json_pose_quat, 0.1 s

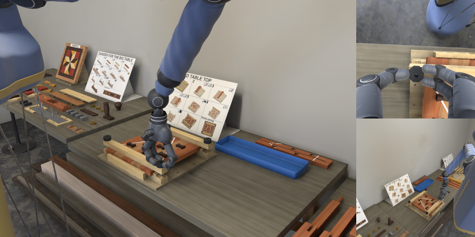R 257 -556 87, -1 0 -100, 44 90 -1, 26, tips 0 -25 159, 15 23 160, -15 24 161. Base. Camera -776 -993 724, 88 31 -37, 32 -95 -2
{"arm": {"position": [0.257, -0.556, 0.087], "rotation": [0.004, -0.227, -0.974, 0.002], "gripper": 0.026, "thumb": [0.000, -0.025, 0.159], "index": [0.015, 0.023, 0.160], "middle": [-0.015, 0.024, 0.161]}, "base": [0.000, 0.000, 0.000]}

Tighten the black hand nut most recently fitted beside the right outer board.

{"arm": {"gripper": 0.010, "thumb": [0.000, -0.030, 0.159], "index": [0.015, 0.018, 0.160], "middle": [-0.015, 0.025, 0.161]}}
